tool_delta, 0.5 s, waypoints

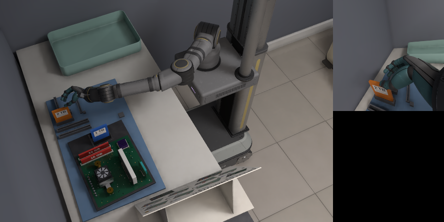R -447 1257 953, -76 57 -33, -40 0 92, 20, tips 12 23 105, 20 56 106, 5 55 105. Base. Camera 1398, -2 81 58, 100 2 0

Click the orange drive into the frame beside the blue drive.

R480499540500501500500t500500500i500500500m500500500 B500500500
